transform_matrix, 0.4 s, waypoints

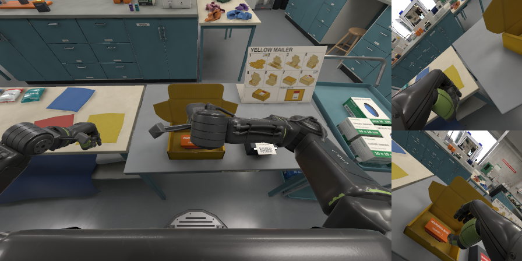R 393 12 1034, 18 3 -98, 98 11 18, 40, tips 15 19 124, 21 74 125, 4 74 125, -13 75 122, -27 77 109. L 387 380 939, 0 -1 -100, -100 0 0, 0, tips 21 -44 80, 17 -48 124, 6 -43 74, -10 -40 66, -22 -38 60. Base. Head 0 54. Camera 94 5 1430, 59 0 -81, 0 -100 0
right matrix: -0.114 0.978 0.176 0.393 0.993 0.111 0.031 0.012 0.010 0.178 -0.984 1.034; gripper: 0.040; thumb: 0.015 0.019 0.124; index: 0.021 0.074 0.125; middle: 0.004 0.074 0.125; ring: -0.013 0.075 0.122; little: -0.027 0.077 0.109
left matrix: 0.003 -1.000 0.001 0.387 -1.000 -0.003 -0.011 0.380 0.011 -0.001 -1.000 0.939; gripper: 0.000; thumb: 0.021 -0.044 0.080; index: 0.017 -0.048 0.124; middle: 0.006 -0.043 0.074; ring: -0.010 -0.040 0.066; little: -0.022 -0.038 0.060
base: 0.000 0.000 0.000
head: -0.001 0.944

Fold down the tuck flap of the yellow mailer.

right matrix: -0.204 0.930 0.305 0.492 0.979 0.188 0.082 0.004 0.019 0.316 -0.949 1.123; thumb: 0.015 0.020 0.124; ring: -0.013 0.074 0.122
left matrix: 0.002 -1.000 0.001 0.388 -1.000 -0.002 -0.009 0.379 0.009 -0.001 -1.000 0.939; thumb: 0.022 -0.045 0.081; middle: 0.006 -0.043 0.075
